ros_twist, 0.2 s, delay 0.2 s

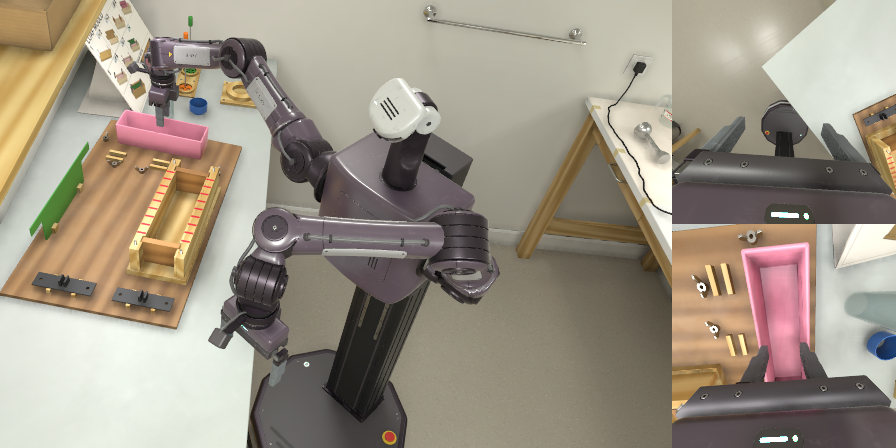R 27 -821 113, 0 0 -100, -82 -58 0, 44. L 510 53 327, 0 0 -100, 0 -100 0, 110. Base. Camera 990 457 1280, -61 -38 -69, -65 74 17

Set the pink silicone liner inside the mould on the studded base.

right_twist: {linear: {x: 0.003, y: 0.003, z: -0.074}, angular: {x: 0.00, y: 0.00, z: 0.00}}
right_gripper: {position: 0.044}
left_twist: {linear: {x: 0.000, y: 0.000, z: 0.000}, angular: {x: 0.00, y: 0.00, z: 0.00}}
left_gripper: {position: 0.110}
cmd_vel: {linear: {x: 0.000, y: 0.000}, angular: {z: 0.00}}
